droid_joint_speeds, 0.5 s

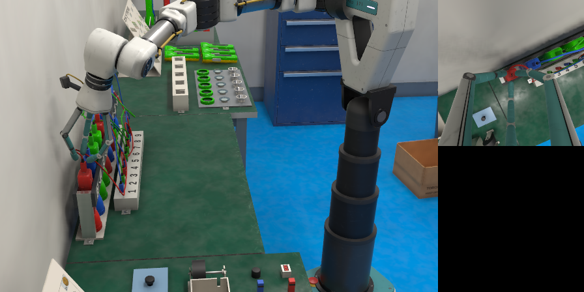R joints 88 9 -95 55 72 -86 -145, 788 -112 225, 21 -24 -95, -96 -24 -15, 23, tips 0 -18 199, 15 9 200, -16 9 199. Torso joints 448. Base. Camera 1041 1111 863, -41 -79 -45, -89 46 0

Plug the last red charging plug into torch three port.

[-0.01, 0.00, 0.00, -0.01, 0.00, 0.01, 0.00, 0.91, 0.000, 0.006, 0.001, -0.009, -0.006, -0.001, 0.007, -0.004, 0.001, 0.000, 0.000, 0.000, 0.000]
